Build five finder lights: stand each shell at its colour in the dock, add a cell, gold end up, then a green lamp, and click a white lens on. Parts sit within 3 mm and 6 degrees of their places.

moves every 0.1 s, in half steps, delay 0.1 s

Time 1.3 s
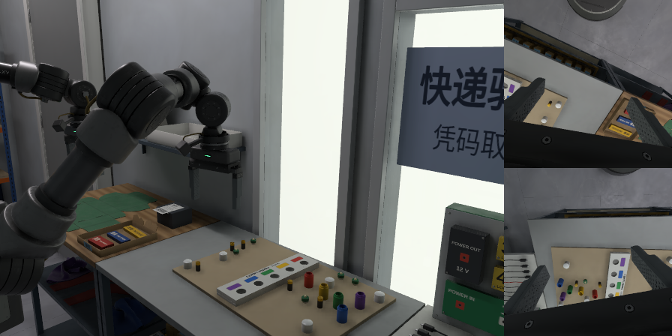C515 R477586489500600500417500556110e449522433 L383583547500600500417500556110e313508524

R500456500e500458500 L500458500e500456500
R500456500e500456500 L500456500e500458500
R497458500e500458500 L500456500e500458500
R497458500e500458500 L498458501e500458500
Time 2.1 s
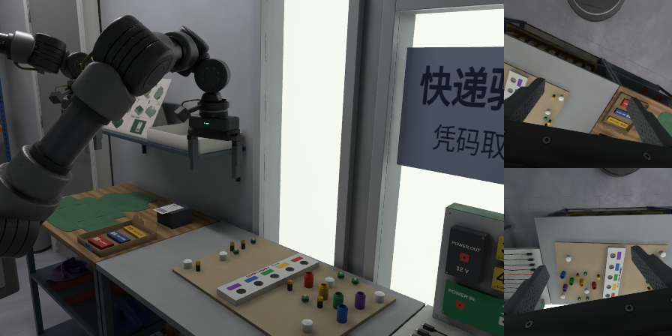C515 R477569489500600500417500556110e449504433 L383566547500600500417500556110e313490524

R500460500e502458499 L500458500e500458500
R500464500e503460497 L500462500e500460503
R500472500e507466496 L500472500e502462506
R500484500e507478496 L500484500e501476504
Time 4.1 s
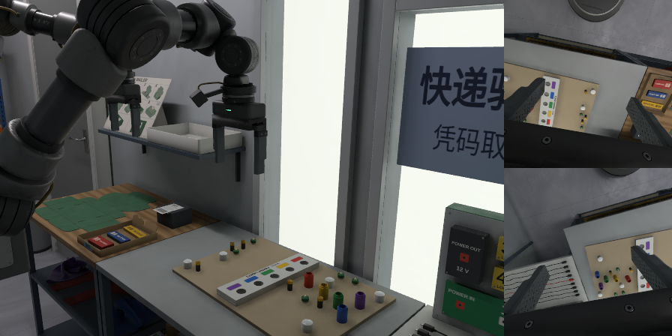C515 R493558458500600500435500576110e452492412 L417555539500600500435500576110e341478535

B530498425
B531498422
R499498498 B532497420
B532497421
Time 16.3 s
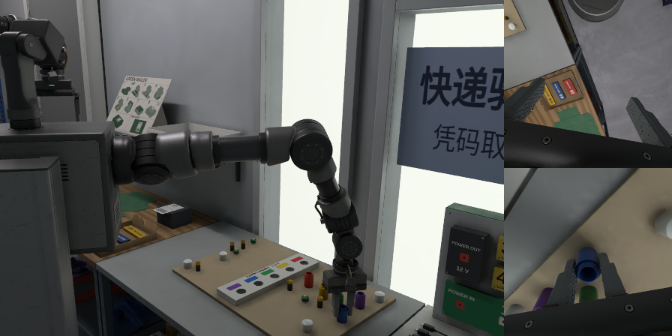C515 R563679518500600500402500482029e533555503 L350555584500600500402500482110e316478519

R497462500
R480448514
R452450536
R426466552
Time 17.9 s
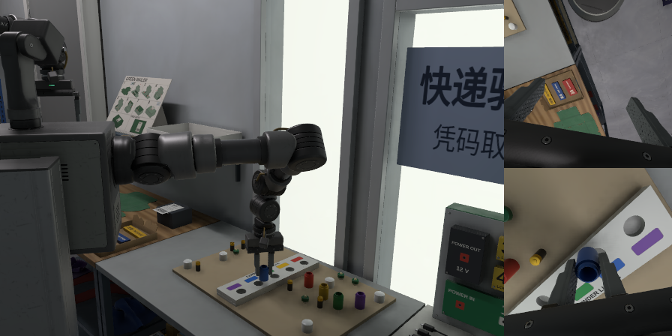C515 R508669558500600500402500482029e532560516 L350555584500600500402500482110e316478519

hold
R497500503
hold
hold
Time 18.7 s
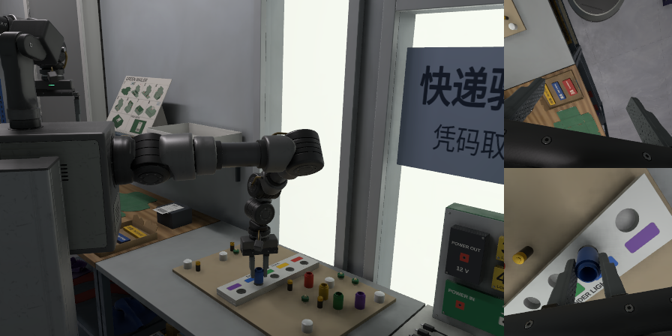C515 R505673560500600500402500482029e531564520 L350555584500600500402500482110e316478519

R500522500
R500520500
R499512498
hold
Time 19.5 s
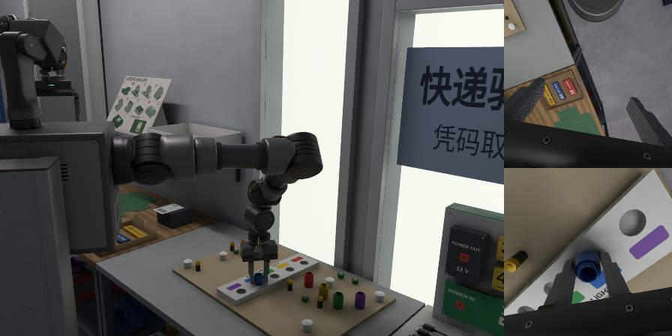C515 R505678560500600500402500482039e531566522 L350555584500600500402500482110e316478519

hold
R498486501
R498462501
R509438495
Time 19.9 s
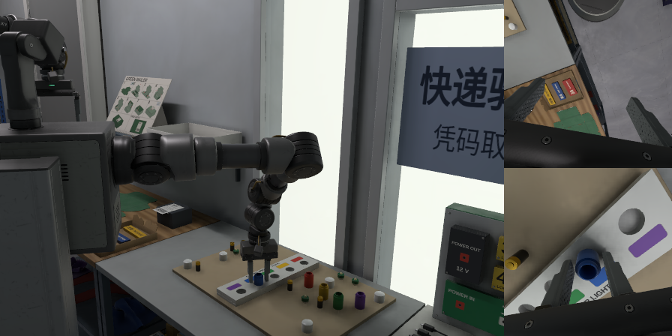C515 R505676560500600500402500482039e531566522 L350555584500600500402500482110e316478519

R524424488
R546432477500500500505e506454445
R572464465e503460442
R591494459
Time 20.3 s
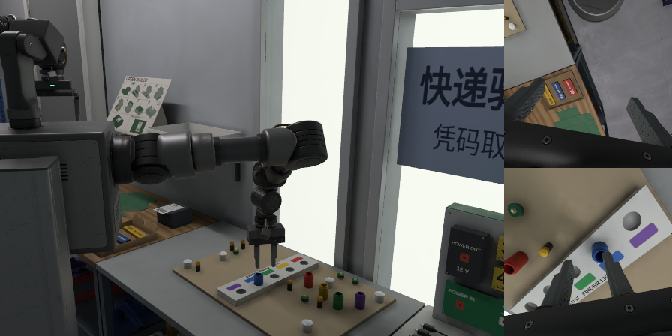C515 R512662557500600500402500482040e532557513 L350555584500600500402500482110e316478520

R598510458
R598516458
R597518457
R597518457
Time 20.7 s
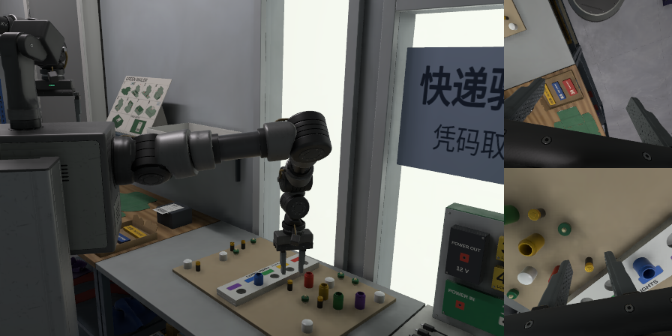C515 R533664548500600500402500482044e532551505 L350555584500600500402500482110e316478519

R596516458
R593516458
R585516461
R571514469
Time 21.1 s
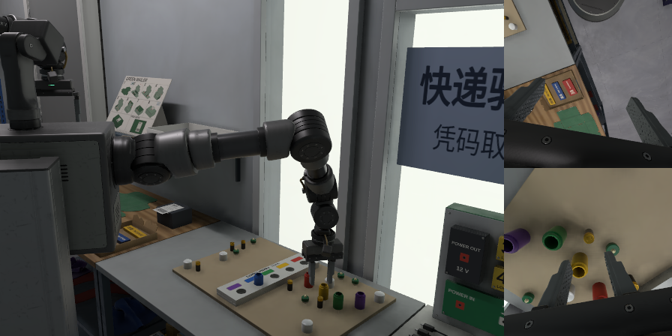C515 R553668539500600500402500482044e532550504 L350555584500600500402500482110e316478519

R555510475
R534506484
R515502493
hold
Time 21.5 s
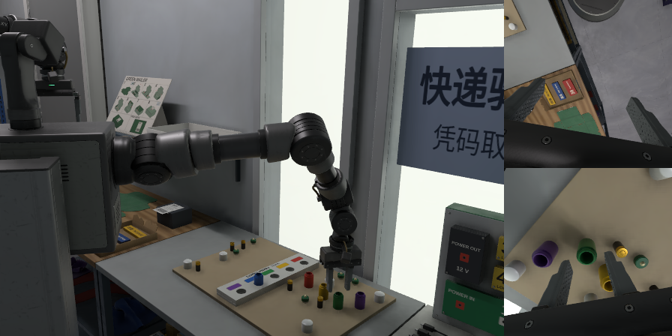C515 R563670534500600500402500482044e532552505 L350555584500600500402500482110e316478519

hold
hold
R500516500
R500532500
R498540501
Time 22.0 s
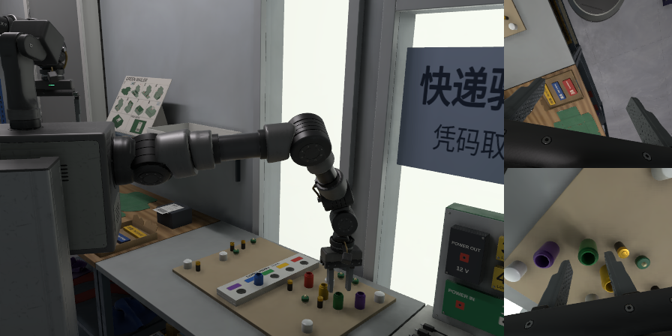C515 R563670534500600500402500482044e532553506 L350555584500600500402500482110e316478519

R498536501
R498526501
R499516498
hold
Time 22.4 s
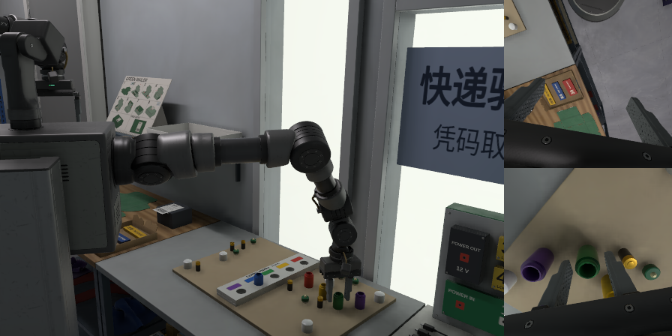C515 R563678535500600500402500482044e532558510 L350555584500600500402500482110e316478519

hold
hold
R501500502500500500480
hold
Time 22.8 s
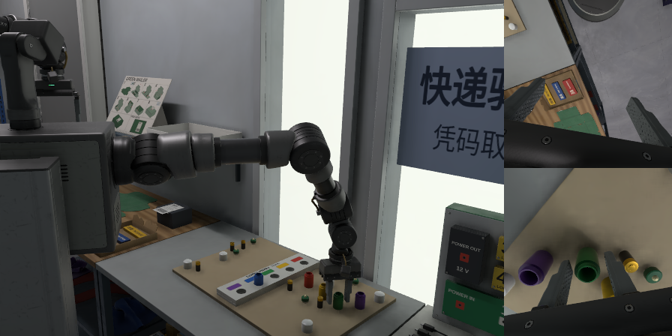C515 R563679534500600500402500482044e532558510 L350555584500600500402500482110e316478519

hold
hold
hold
hold
R499484498
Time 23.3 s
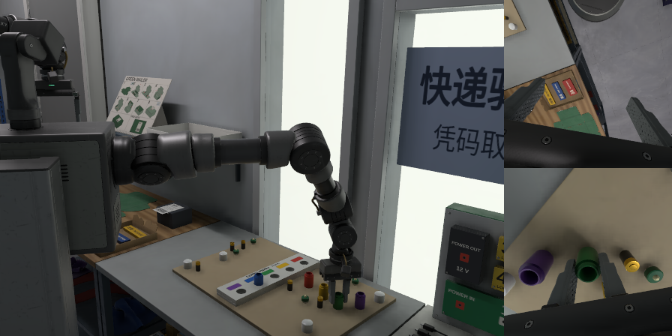C515 R563679534500600500402500482029e532559511 L350555584500600500402500482110e316478519

R499458498
R488438508e500466466
R468428524
R445440544
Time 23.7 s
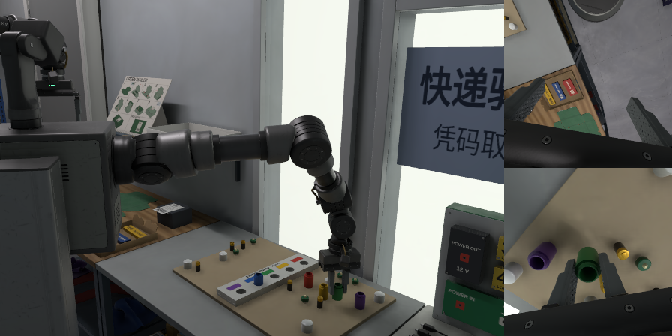C515 R562670536500600500402500482029e532554506 L350555584500600500402500482110e316478519

R427470559
R415496573
R413510577
R412514575
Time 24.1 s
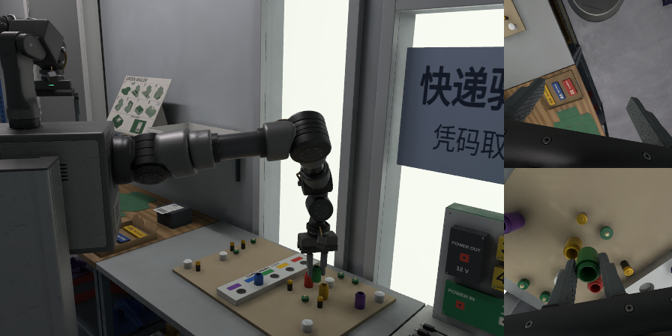C515 R546664549500600500402500482029e532551505 L350555584500600500402500482110e316478519

R410512574
R417512569
R421512565
R435514556
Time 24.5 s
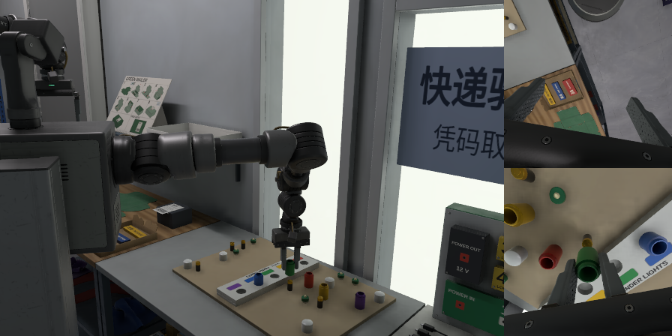C515 R528667564500600500402500482029e532558515 L350555584500600500402500482110e316478519

R451518542
R470516526
hold
hold
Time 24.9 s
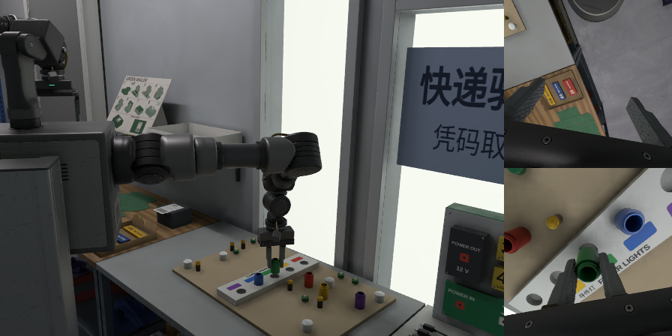C515 R519671572500600500402500482029e531565523 L350555584500600500402500482110e316478519

hold
hold
R500510500
R500520500
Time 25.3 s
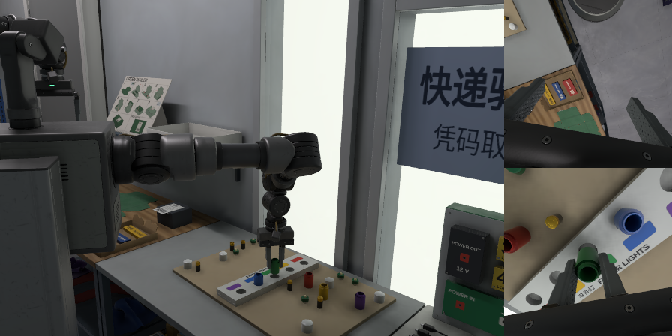C515 R519670572500600500402500482029e531566523 L350555584500600500402500482110e316478520

R500522500
R500520500
R499520498
R499520498
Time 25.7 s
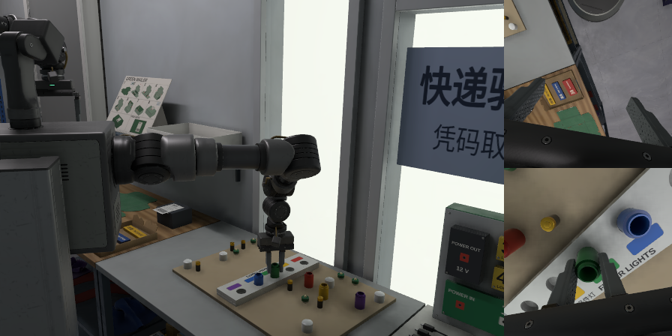C515 R519675572500600500402500482029e530567525 L350555584500600500402500482110e316478520

R500512500
hold
hold
R500500500500500500510
hold
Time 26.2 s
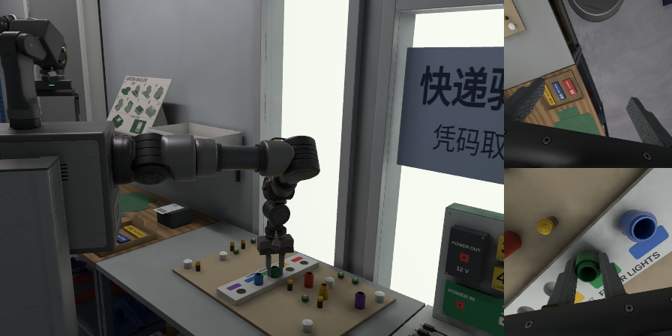C515 R519678572500600500402500482029e530569526 L350555584500600500402500482110e316478520

hold
hold
R500486500
R500460500
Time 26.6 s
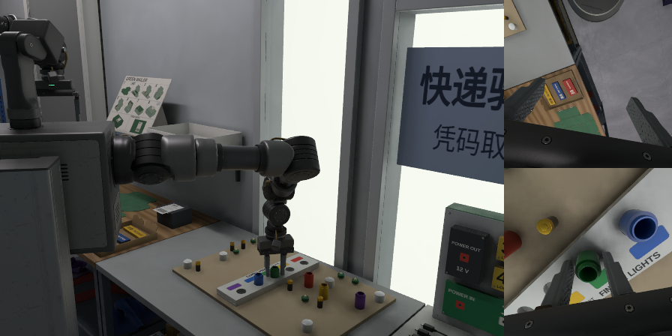C515 R519678572500600500402500482039e530569526 L350555584500600500402500482110e316478520

R508436494
R523422481
R548438464500500500505
R572476449
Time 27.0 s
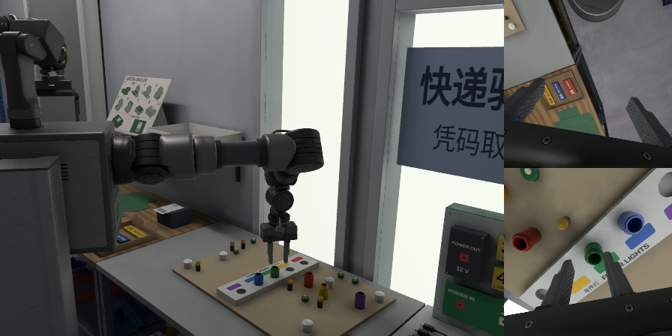C515 R521666570500600500402500482039e531562520 L350555584500600500402500482110e316478520

R588506440e505474454
R593522439
R587526442
R578524444
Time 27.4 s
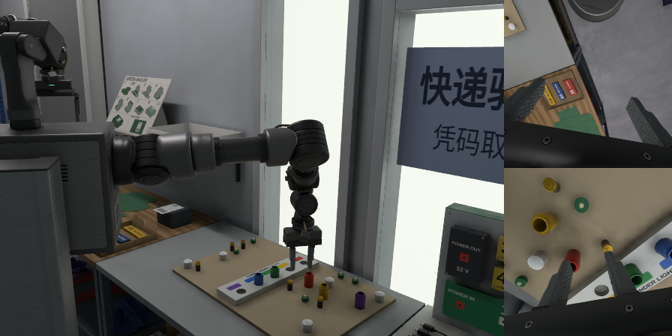C515 R541665557500600500402500482044e532556511 L350555584500600500402500482110e316478519

R565518453
R551514464
R533508477
R515504490
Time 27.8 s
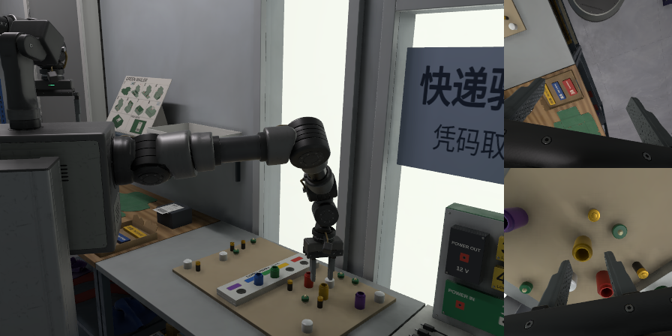C515 R554669548500600500402500482044e532555509 L350555584500600500402500482110e316478519

hold
hold
hold
hold
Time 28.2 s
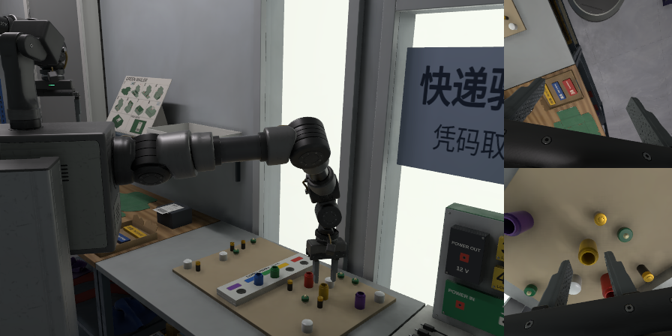C515 R555670547500600500402500482044e532555509 L350555584500600500402500482110e316478519

R498516501
R498534501
R498540501
R501536502
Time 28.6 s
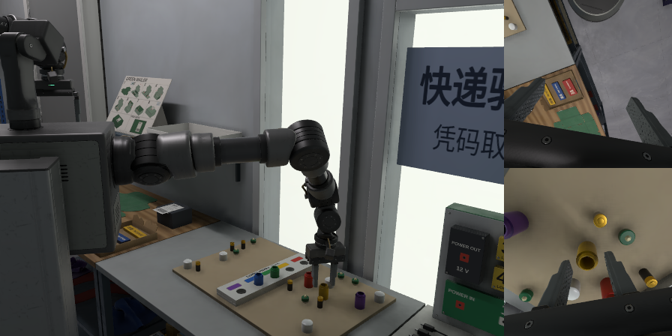C515 R555674547500600500402500482044e532557511 L350555584500600500402500482110e316478519

R500526500
R499516498
hold
hold
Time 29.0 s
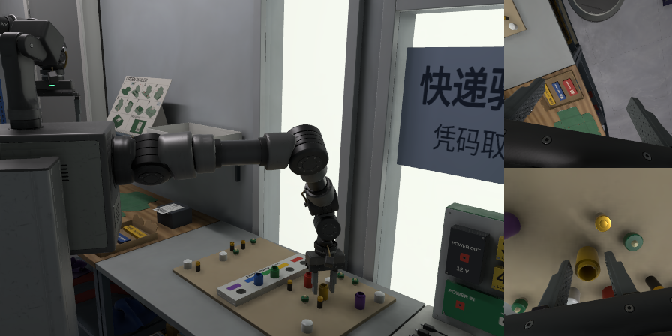C515 R554679547500600500402500482044e532560514 L350555584500600500402500482110e316478519

hold
R500500500500500500480
hold
hold
hold
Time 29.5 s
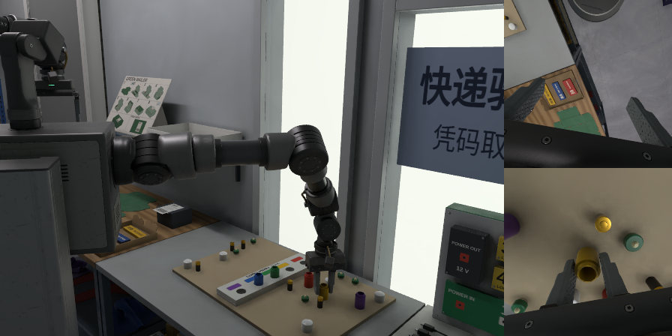C515 R555679547500600500402500482029e532561514 L350555584500600500402500482110e316478519

R498486501
R498462501
R492440515
R477428535
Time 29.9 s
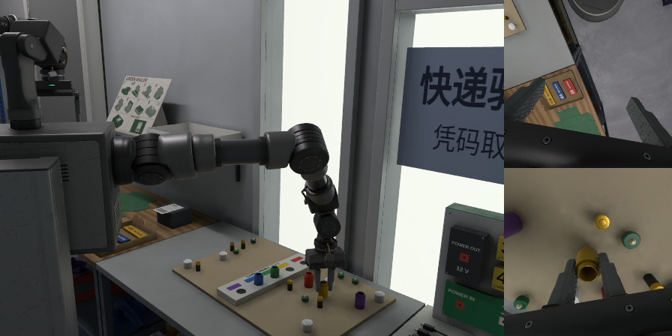C515 R555676547500600500402500482029e532559512 L350555584500600500402500482110e316478519

R463440558
R453466577
R445494589
R443506593
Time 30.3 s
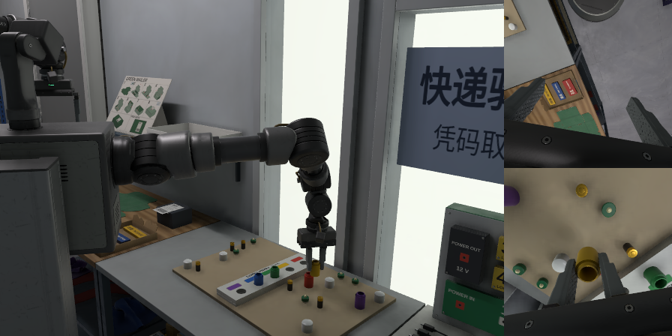C515 R548664558500600500402500482029e532556512 L350555584500600500402500482110e316478519

R446512588
R450516580
R461520562
R472524545
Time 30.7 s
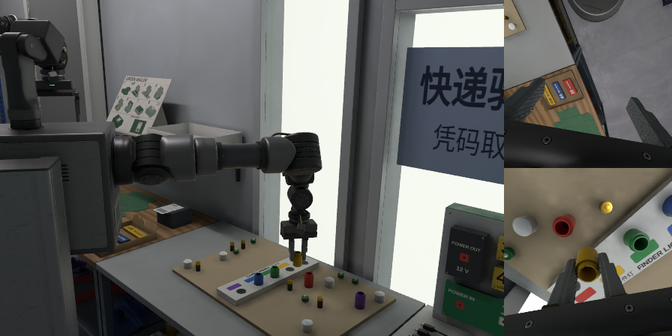C515 R536666577500600500402500482029e530566525 L350555584500600500402500482110e316478519

R484520527
R493512511
hold
hold
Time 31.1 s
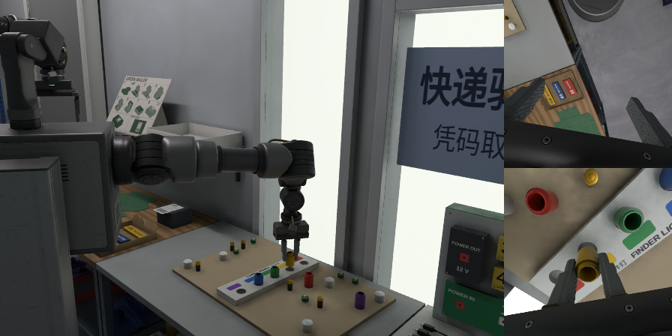C515 R532670584500600500402500482029e528572531 L350555584500600500402500482110e316478519

hold
R499498498
R499500498
R500508500
